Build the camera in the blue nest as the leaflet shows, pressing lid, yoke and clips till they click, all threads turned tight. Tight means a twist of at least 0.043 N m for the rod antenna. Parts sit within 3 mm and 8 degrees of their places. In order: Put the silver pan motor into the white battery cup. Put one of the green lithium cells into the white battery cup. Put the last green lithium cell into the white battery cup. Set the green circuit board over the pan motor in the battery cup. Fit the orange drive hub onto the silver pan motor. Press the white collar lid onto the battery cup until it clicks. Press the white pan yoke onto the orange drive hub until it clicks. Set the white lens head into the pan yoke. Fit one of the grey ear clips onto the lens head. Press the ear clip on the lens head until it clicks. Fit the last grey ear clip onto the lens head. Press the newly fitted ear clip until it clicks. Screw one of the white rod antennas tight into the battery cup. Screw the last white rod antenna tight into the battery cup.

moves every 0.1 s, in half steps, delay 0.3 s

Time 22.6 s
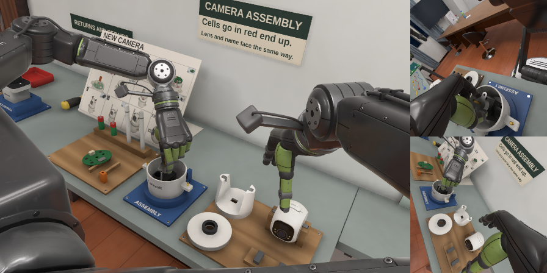C534 R539592358501600499497501600096t515488623i521606624m504606625r487607622l472604602e546527260 L487630410500600497463503593012t515472624i515435625m506455563r490458556l478458551e408564435

L501500498502498501500
L501502498
L501504498
L499508497
L498510499
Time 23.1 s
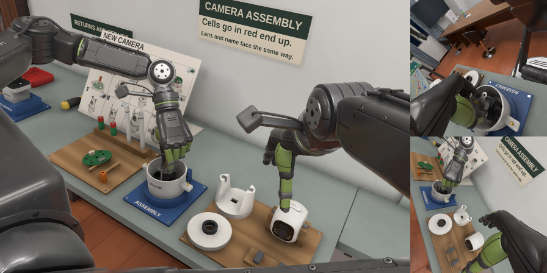C534 R539592358501600499497501600096t515488623i521606624m504606625r487607622l472604602e546527260 L487630410500600498462502592012t515472624i515435625m506455563r490458556l478458551e409564435

L498510499
L498510499
L497510497
L499510497
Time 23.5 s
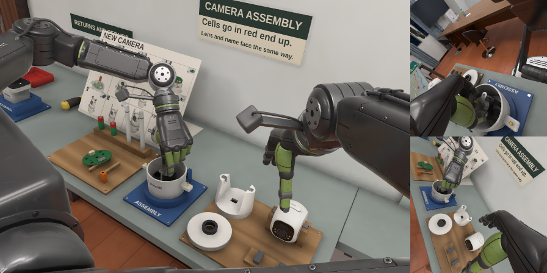C534 R539592358501600499497501600096t515488623i521606624m504606625r487607622l472604602e546527260 L487632410500600498462502592012t515472624i515435625m506455563r490458556l478458551e409565435

hold
L498500499
hold
hold
